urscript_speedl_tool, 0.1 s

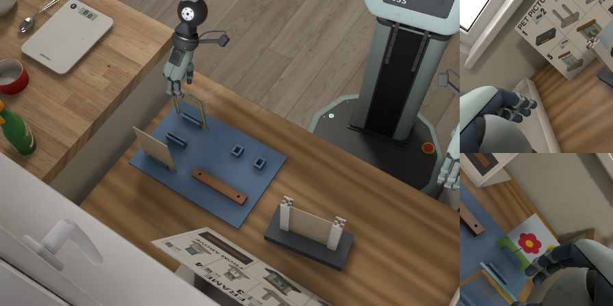R -200 1127 789, 0 100 0, -55 0 -83, 30, tips 12 18 104, 20 61 106, 5 61 105, -8 34 55. L 365 1009 497, 0 100 0, 42 0 91, 81, tips 13 10 103, 18 -89 104, 3 -89 105, -11 -90 102. Base. Camera 1311, -7 88 47, 100 8 0

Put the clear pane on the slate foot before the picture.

speedl(in_tool([-0.009, -0.007, 0.035, -0.04, 0.00, 0.00]), a=5) # right
rq_move(167) # right
set_thumb([0.000, 0.020, 0.000]) # right
set_index([0.000, -0.025, 0.000]) # right
set_middle([0.000, -0.020, 0.000]) # right
set_ring([0.000, 0.000, 0.000]) # right
speedl(in_tool([0.000, 0.000, 0.000, 0.00, 0.00, 0.00]), a=5) # left
rq_move(0) # left
set_thumb([0.000, 0.000, 0.000]) # left
set_index([0.000, 0.000, 0.000]) # left
set_middle([0.000, 0.000, 0.000]) # left
set_ring([0.000, 0.000, 0.000]) # left
set_base([0.000, 0.000, 0.00])
